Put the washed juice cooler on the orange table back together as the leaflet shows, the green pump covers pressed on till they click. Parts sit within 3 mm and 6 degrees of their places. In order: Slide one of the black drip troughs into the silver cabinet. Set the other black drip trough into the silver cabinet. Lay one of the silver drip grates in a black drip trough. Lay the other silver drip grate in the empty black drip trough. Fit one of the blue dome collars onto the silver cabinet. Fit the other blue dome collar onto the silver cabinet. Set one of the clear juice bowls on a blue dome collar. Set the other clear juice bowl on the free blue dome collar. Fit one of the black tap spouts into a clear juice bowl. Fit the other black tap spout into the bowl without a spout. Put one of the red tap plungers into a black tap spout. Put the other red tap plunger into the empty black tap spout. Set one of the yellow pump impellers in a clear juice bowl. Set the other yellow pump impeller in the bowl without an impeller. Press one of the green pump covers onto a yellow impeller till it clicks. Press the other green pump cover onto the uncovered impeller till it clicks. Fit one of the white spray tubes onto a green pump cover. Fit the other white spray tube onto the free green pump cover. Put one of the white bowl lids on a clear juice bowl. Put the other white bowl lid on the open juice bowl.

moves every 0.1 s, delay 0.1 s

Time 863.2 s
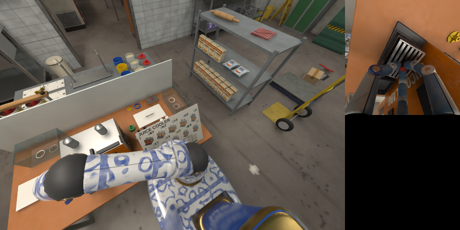C557 R389702267495597522449479583008t500487646i511506646m490505647e444578257

R501501499497500499500
R500502502495500497500
R499502504494500496500t500509495m510494494
R498502503495500497500
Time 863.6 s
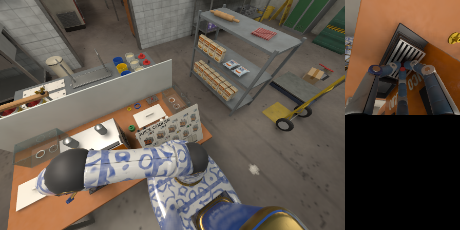C557 R390703267495598517449483584008t500487646i511506646m490505647e444577260

R499505502497500498500
R499508502498500499500
R500509501
R500509501
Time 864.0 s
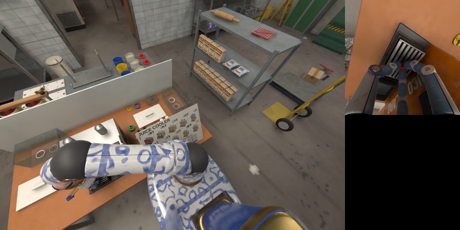C557 R389705268498599511448489585008t500488646i511506646m490506647e442580265

R500505501
hold
hold
Rt500505498i495497498m505497498
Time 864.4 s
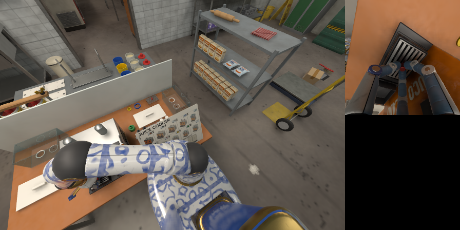C557 R389708268498599511448490585009t500487646i511506646m490506647e441582266

Rt500501500i499500500m500500501
Rt500499500i501500500m499500500
Rt500498499i501501499m499501499
Rt500498499i502501499m498501499
Rt500498500i502502500m498502500
R500500500t500496500i504503500m495503500
hold
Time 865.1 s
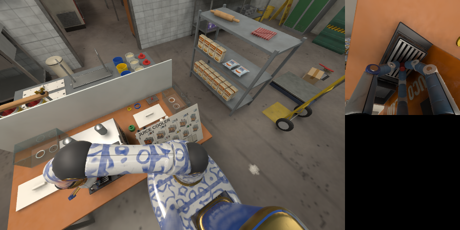C557 R389708268498599511448490585014t500484646i513507646m488507647e441582266

hold
Ri501501501m498501500
Rt500499501
Rt500498501
hold
Rt500498501
hold
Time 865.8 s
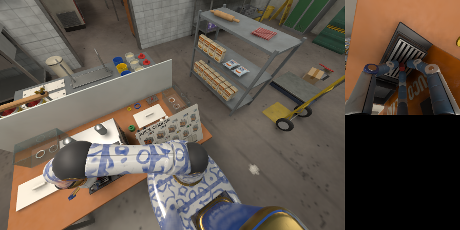C557 R389708268498599511448490585022t500481646i517510647m483510647e441582266

R500494500t500496501i502501500m498501500
R500482499t500495501
R500468499t500498500
R501457499t500501500
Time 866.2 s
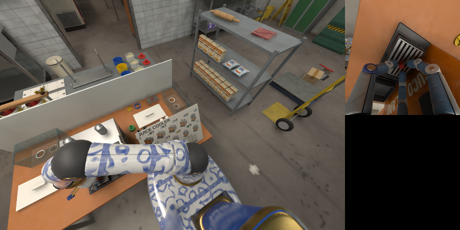C557 R389704268498599511448489585026t500478647i518511647m482510647e442579266

R500449500500499500500
R500443500
R500441500
R501440500501500500500
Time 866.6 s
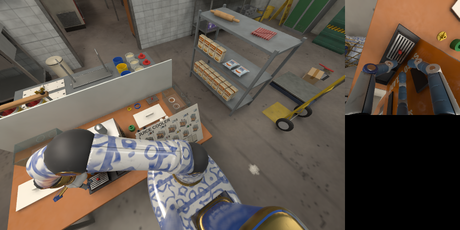C557 R389683268497599511447489584027t500479647i519511647m481511647e450565267

R502442505
R506443513501500500500
R511452525501499500500
R518464537501499500500
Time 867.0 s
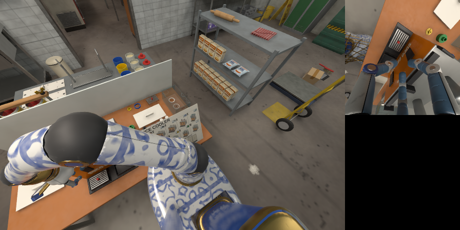C557 R390657270496599512447488584027t500479647i519511647m481511647e462552269

R524478546501500500500
R528489550501500500500
R530496551
R532499550501500500500
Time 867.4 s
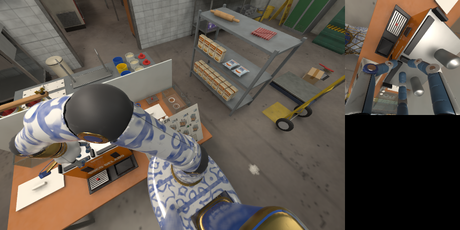C557 R400646289494599513447486584027t500479647i519511647m481511647e474542277

R533499550
R534499549501499500500
R533500549
R532500550502500500500
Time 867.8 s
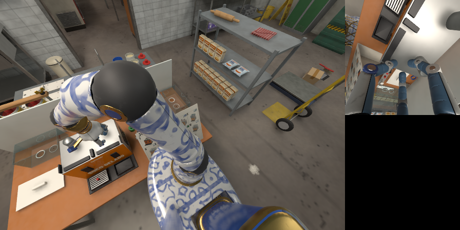C557 R415646311493599513446485583027t500479647i519511647m481511647e483538283

R531499550
R529499552501500500500
R525502554
R521505555501500500500
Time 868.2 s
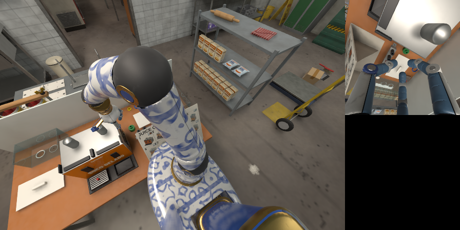C557 R429646333493599514446484583027t500479647i519511647m481511647e489536290

R518509555502499501500
R516514554
R513519554
R511524553
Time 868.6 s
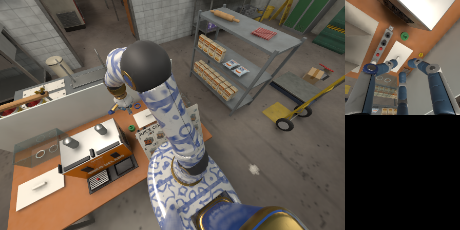C557 R437650357492599515445483582027t500479647i519511647m481511647e488540301

R510529551502500501500
R510531549
R510532548
R510532549501500501500
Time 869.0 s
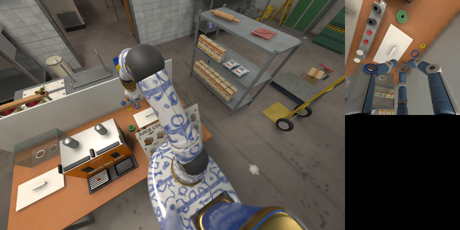C557 R442662380491598516445482582027t500479647i519511647m481511647e484550317

R510532548502499502500
R511532548
R512532548
R512533547
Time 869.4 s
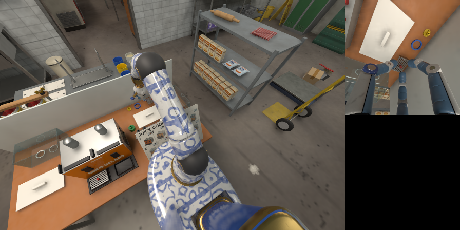C557 R447676401490598516445481581027t500479647i519511647m481511647e484565334

R513532545502500501500
R514532543
R513527536502500501500
R509521527
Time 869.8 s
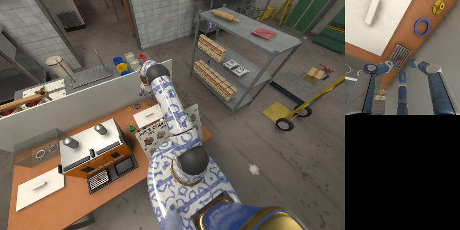C557 R453690421490598517444480581027t500479647i519511647m481511647e487585347

R505512516
R501505506501500501500
hold
hold
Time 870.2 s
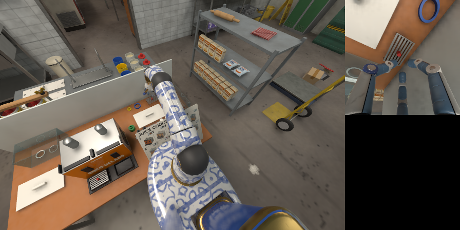C557 R456697429489598517444479581027t500479647i519511647m481511647e489596352

hold
hold
hold
R499500499
hold
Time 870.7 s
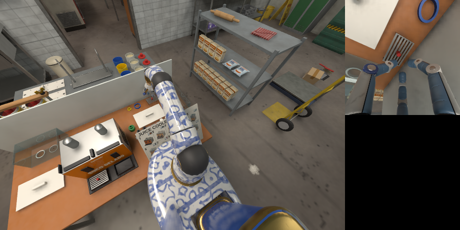C557 R456697429488598518445479580027t500479647i519511647m481511647e489596352

hold
hold
R500511500
R500522499
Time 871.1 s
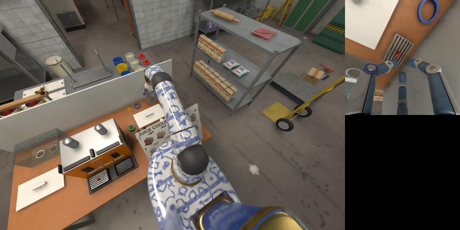C557 R456697429488598518445479580027t500479647i519511647m481511647e489596352

R500527499
R500526499
R500521500
R500515500
